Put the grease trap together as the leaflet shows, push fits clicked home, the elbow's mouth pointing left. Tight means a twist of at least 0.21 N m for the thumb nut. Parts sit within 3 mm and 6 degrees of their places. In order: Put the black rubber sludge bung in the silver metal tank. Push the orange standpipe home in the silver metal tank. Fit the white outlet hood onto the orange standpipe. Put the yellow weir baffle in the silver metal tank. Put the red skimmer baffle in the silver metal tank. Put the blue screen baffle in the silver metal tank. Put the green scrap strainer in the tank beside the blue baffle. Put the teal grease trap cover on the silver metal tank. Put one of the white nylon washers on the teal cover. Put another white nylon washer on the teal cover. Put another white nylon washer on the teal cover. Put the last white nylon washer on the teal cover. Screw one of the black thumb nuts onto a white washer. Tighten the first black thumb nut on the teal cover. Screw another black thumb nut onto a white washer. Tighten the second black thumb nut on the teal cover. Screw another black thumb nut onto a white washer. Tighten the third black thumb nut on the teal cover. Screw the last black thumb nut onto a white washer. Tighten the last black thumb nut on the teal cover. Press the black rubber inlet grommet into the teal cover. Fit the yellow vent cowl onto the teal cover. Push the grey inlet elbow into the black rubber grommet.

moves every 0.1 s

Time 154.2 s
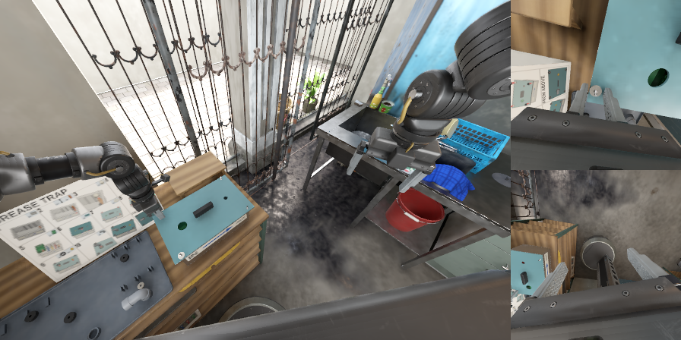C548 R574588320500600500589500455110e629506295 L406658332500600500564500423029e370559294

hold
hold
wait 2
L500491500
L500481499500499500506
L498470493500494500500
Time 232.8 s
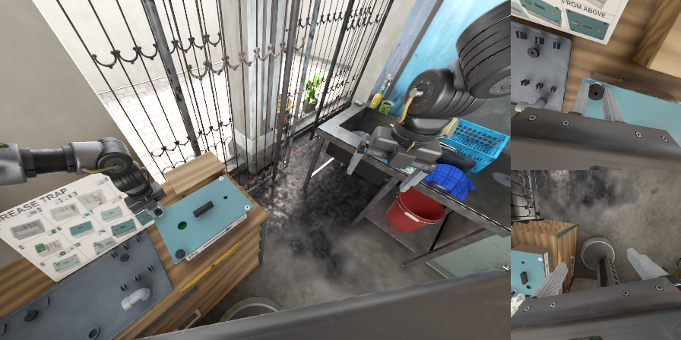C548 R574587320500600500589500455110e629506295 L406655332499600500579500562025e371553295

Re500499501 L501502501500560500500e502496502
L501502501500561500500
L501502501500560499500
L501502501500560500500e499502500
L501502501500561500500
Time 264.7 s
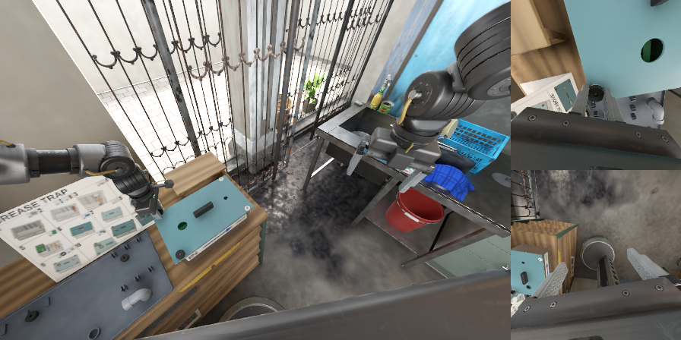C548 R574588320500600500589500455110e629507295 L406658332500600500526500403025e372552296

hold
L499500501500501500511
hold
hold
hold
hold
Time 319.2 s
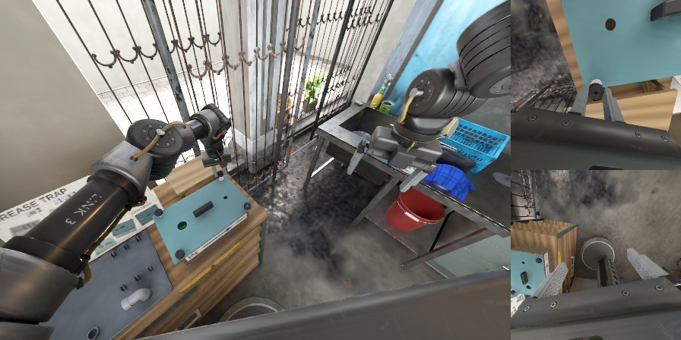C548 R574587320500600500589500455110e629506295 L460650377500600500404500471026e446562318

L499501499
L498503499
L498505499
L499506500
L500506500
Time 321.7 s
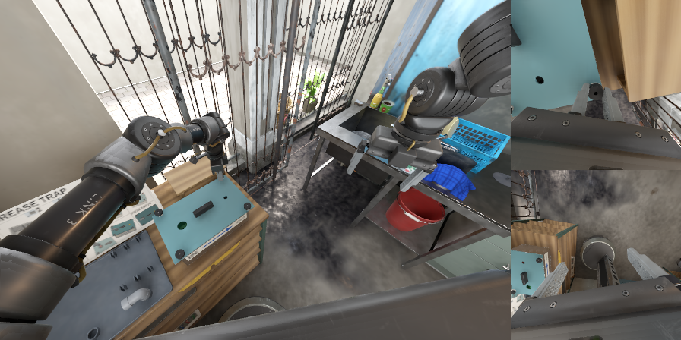C548 R574587320500600500589500455110e630506295 L459654377500600500486500599025e444561319

L501501499500556500500e502504499
L501501499500558500500e501501499
L501501499500558500500e500500499
L501501499500559500500e501500500
L501501499501559500500e499501501
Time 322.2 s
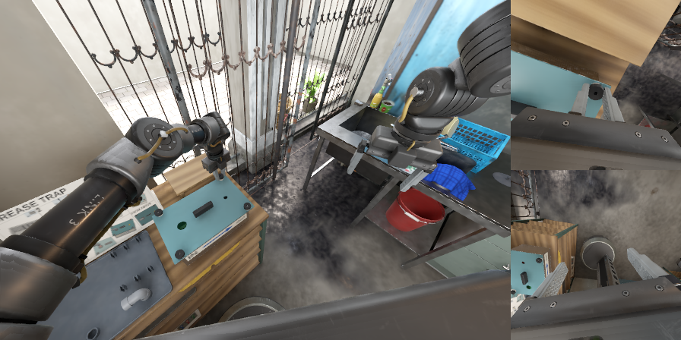C548 R574587320500600500589500455110e629506295 L459655377500600500573500568025e445561319

L501501499501558500500e499501501
L501501499500558500500e500499500
L501501499500559500500e499500500
L501501498500558500500e499501501
L501501498500558500500e499502500
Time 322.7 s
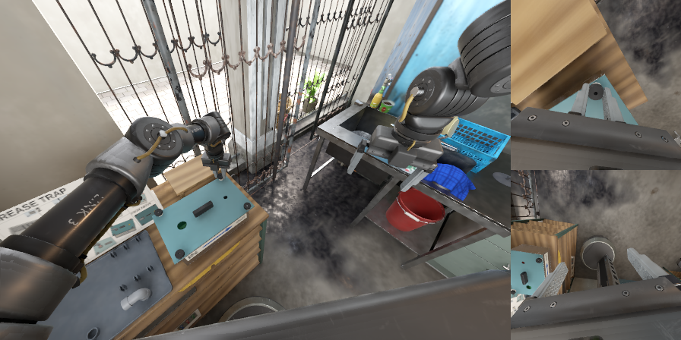C548 R574587320500600500589500455110e629506295 L459654377500600500598501478025e445561319

L501501498500558500500e499501501
L500501498499559500500
L500501498499559500500e501500500
L500501498500558500500e500503501
L500501498500558500500
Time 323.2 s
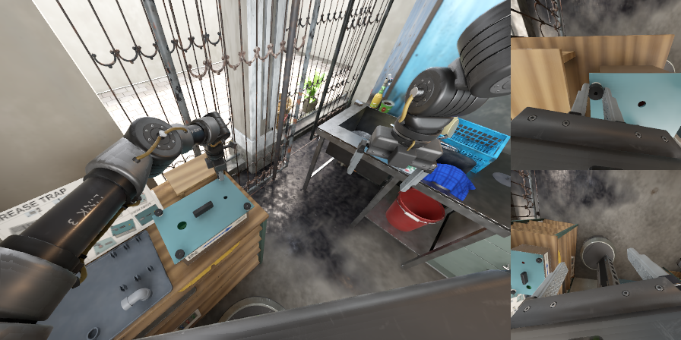C548 R574587320500600500589500455110e629506295 L459655377500600500537500407025e445561319

L500501498500558500500e499501501
L500501499500558500500
L500501499500555500500
L500501499500538500500
hold
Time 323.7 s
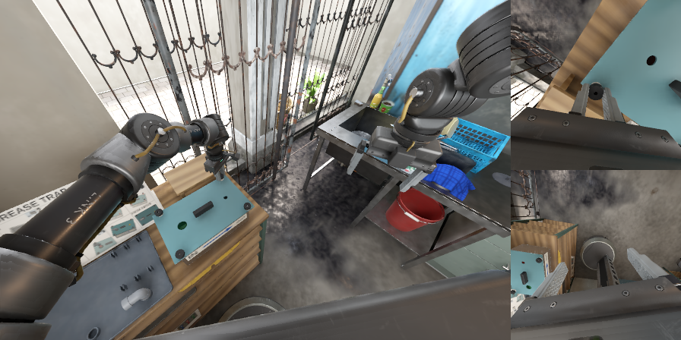C548 R574587320500600500589500455110e629506295 L460655377500600500458500409025e444559319

hold
hold
hold
L500500500500500500500
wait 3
L500500499500496500511
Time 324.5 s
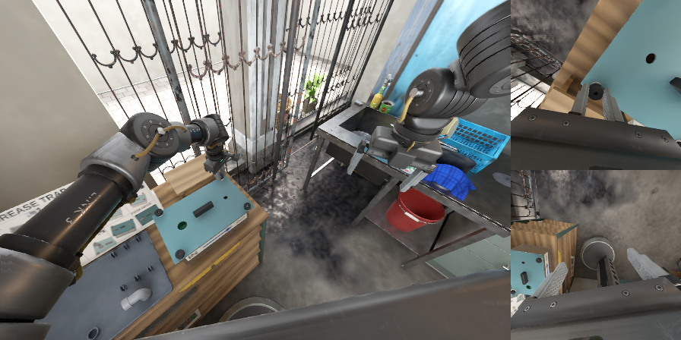C548 R574587320500600500589500455110e630506295 L460655377500600500457500410025e444559319

L500501499500490500500
L500501499500471500500
L500500500500452500500
L499500501500440500500
L500500500500437500500
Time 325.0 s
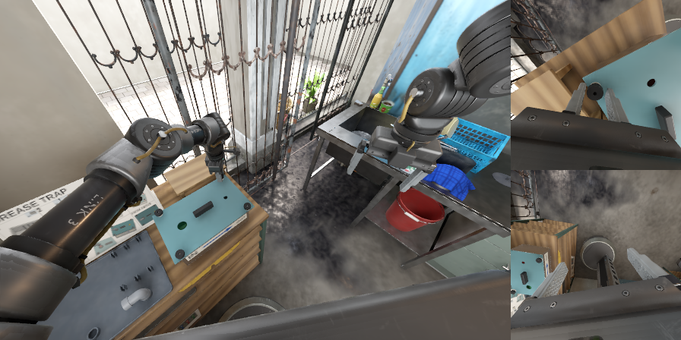C548 R574587320500600500589500455110e629506295 L460655377500600500509500400036e445563319

L500500500500437500500
L500500499500437500500e515515496
L500500500500438500500e510508497
L500500500500437500500e505503499
L500500500499437500500e500498500
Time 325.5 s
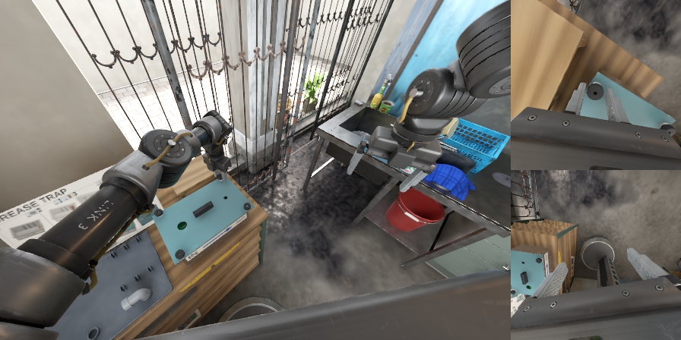C548 R574588320500600500589500455110e629506295 L459655377500600500591500458036e449568317

L499500500500437500500e499499501
L499500500500438500500e499500500
L500500500500437500500e501501500
L500500499500438500500e501501500
L500499500500438500500e501500500
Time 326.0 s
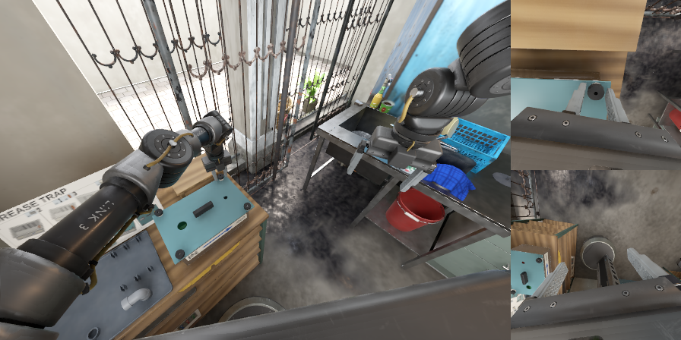C548 R574587320500600500589500455110e630506295 L460655377500600500582500558036e450568317

L500499500500438500500e500499500
L500500499500437500500e500500500
L500500499500438500500e500500500
L499500499500437500500e500501500
L499500500500437500500e499499500
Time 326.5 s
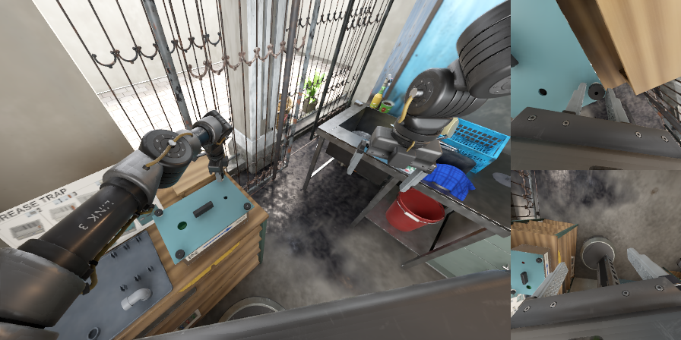C548 R574587320500600500589500455110e630506295 L459655377500600500491500600036e450568317

L500500500500438500500e499499500
L500500500500438500500e500499500
L500500500500437499500e501502500
L500499500500437499500e499500500
L500500499500441500500e501501500
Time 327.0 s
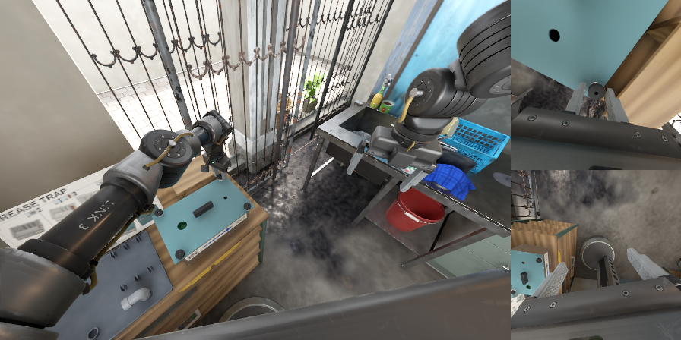C548 R574587320500600500589500455110e629506295 L459655377500600500409500542036e449568317

L500500499500461500500
L500500500500483500500
hold
hold
hold
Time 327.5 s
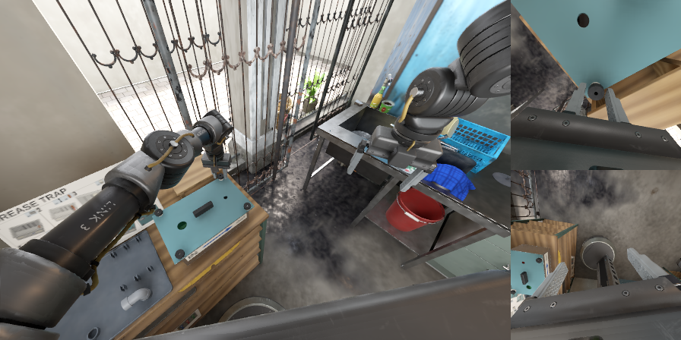C548 R574587320500600500589500455110e629506295 L459655377500600500400500509036e450568317

L500500499500503500464
L500500499500509500500
L500500500500528500500
L499500501500547500500
L501500501500560500500
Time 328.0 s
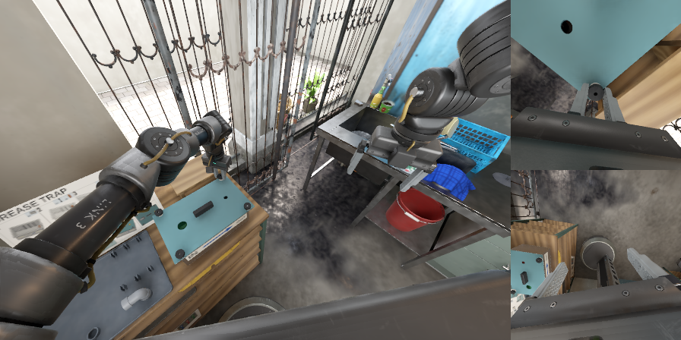C548 R574587320500600500589500455110e630506295 L459655377500600500408500540027e448566318

L501500500500562500500
L501500500500562500500e493489502
L501500500500562500500e498496501
L501500500500562500500e501500500
L501500499500562500500e500500501
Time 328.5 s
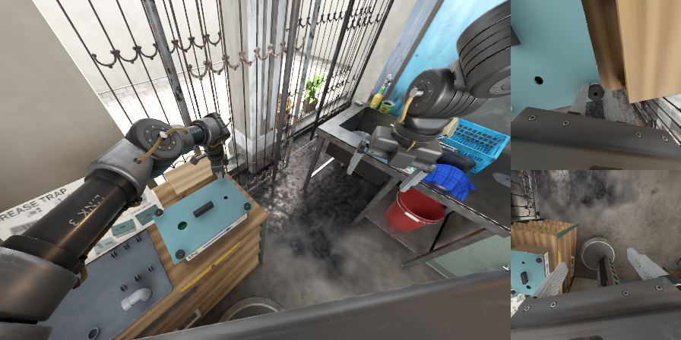C548 R574587320500600500589500455110e630506295 L459655377500600500487500599027e445562319

L501500499500562500500e500501500
L501500499500563500500e501502501
L502500499500562500500
L501500498500562500500e500499501
L501500498500562500500e501502501
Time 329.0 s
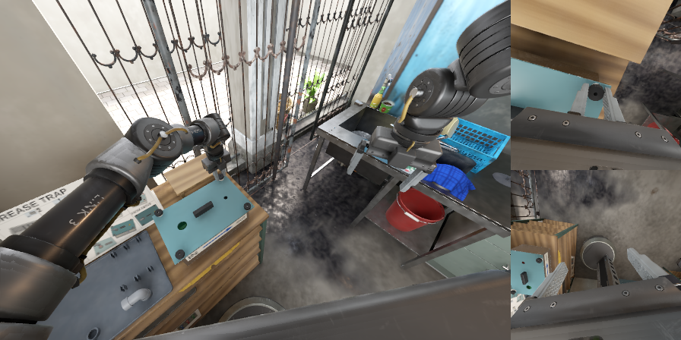C548 R574587320500600500589500455110e630506295 L459655377500600500578500562027e445561319

L501500498500563500500e500503500
L501500498500562500500e499500500
L501500498500562500500e501501501
L500500498500562500500e500500501
L500500498500562500500e499499501
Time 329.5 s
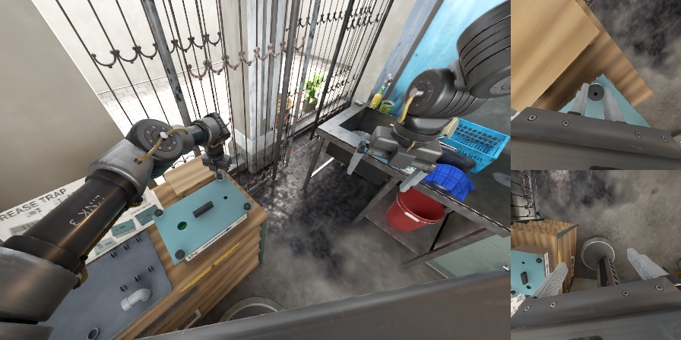C548 R574587320500600500589500455110e630506295 L459655377500600500593500464027e445562318

L500500498500562500500e499499501
L500500498500562500500e499500500
L499500498500562500500e500501501
L499500498500562501500e500500499
L499500499500562501500
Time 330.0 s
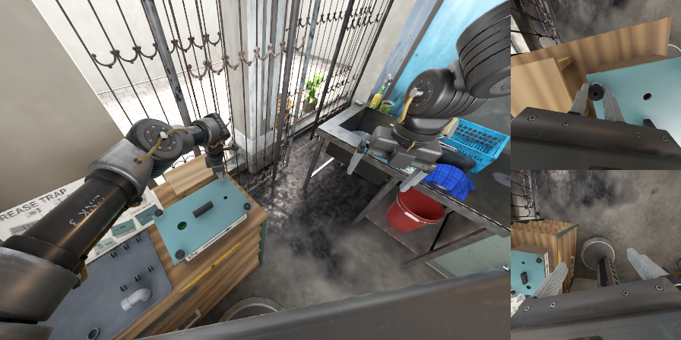C548 R574588320500600500589500455110e629506295 L460656377500600500517500401027e445562318

L499500499500558500500e498493501
L499500499500540500500
L499500499500518500500
hold
hold
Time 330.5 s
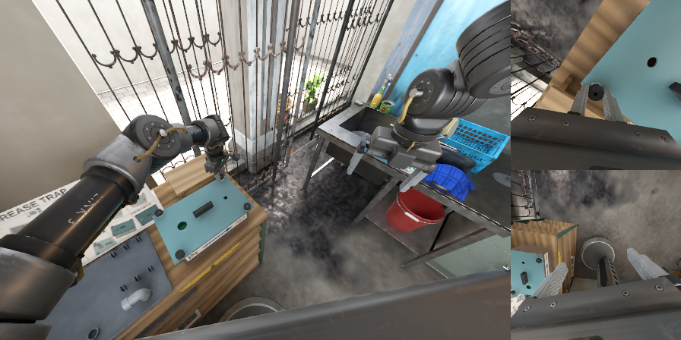C548 R574588320500600500589500455110e629506295 L460656377500600500462500408027e444560319

L499500500500496500510
L499500500500490500509
L499500500500473500500
L500500500500455500500
L500500500500444500500
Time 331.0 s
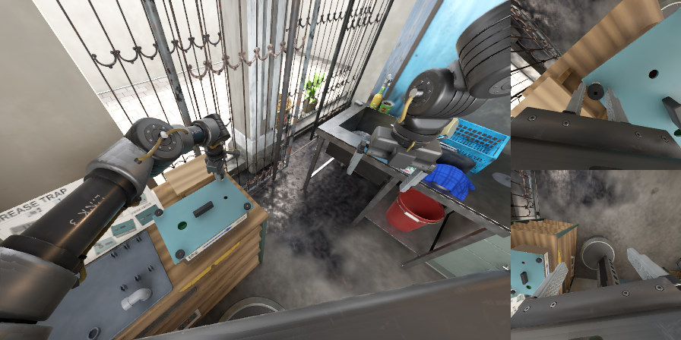C548 R574587320500600500589500455110e630506295 L459656377500600500493500400036e445562319

L500500500500442501500
L500500499500441501500
L500500499500441500500e511512497
L500500499500441500500e505505499
L499500500500441500500e501501500
